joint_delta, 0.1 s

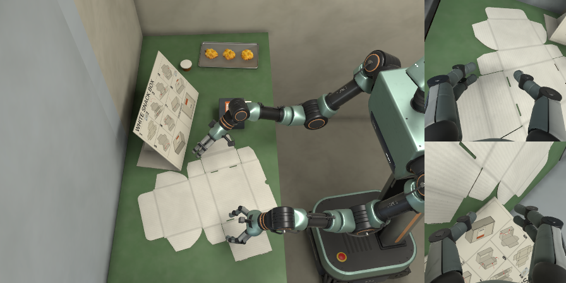R joints 34 3 79 16 -68 -49, 742 -209 879, 70 20 -68, 41 67 62, 66, tips 0 -42 146, 12 40 147, -12 40 147. L joints 22 -7 96 10 -73 84, 672 132 870, 68 -28 -67, -20 -96 20, 65, tips 0 42 145, 12 -41 147, -12 -41 147. Torso joints 641. Base. Camera 743 749 2368, -3 -55 -83, -99 14 -6

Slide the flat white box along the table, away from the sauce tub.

R530497391507582478501t500500500 L523504407499572496501t500500500i500500500m500500500 B500500500
